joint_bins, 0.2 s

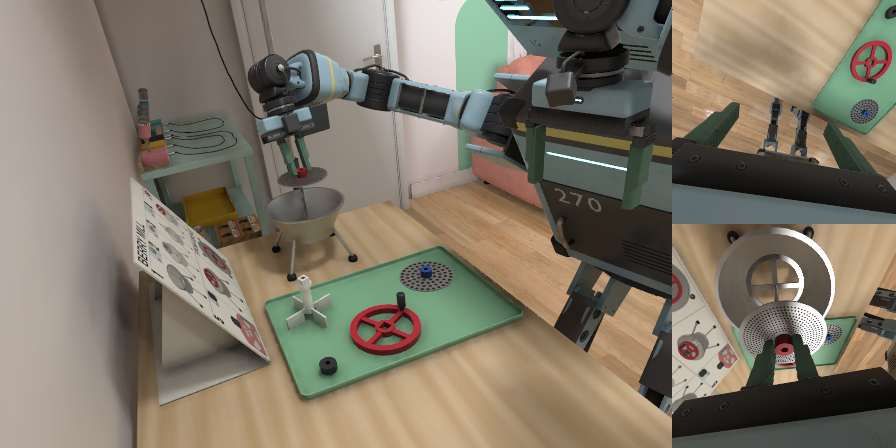R joints 153 73 -107 81 -62 103 -73, 472 -481 1086, 2 34 -94, -100 7 1, 23. L joints 158 31 -91 99 -53 103 -108, 414 124 1186, 0 0 -100, 0 -100 0, 110. Torso joints 386. Base. Camera 933 425 1442, -45 -77 -45, -82 56 -14

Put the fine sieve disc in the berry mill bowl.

124 131 127 124 126 124 124 0 128 128 128 128 128 128 128 255 128 128 128 128
